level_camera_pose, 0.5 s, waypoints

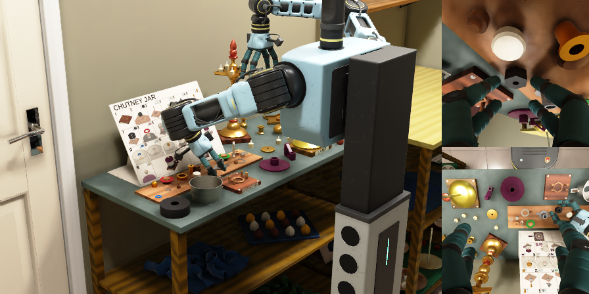R 124 561 2121, 0 100 0, -69 0 -73, 112, tips 19 -66 131, 19 66 131, -19 66 131, -19 -66 131. L -23 850 2000, 51 85 15, -28 0 96, 37, tips 19 27 131, 19 -27 131, -19 -27 131, -19 27 131. Base. Camera 887, 0 36 93, 100 1 0
R531640780500600500431500427112t500500500i500500500m500500500r500500500 L494713750551585515472500596037t500500500i500500500m500500500r500500500 B500500500

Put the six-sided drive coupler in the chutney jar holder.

L494713750551585515472500596010t500493500i500509499m500509499r500491499
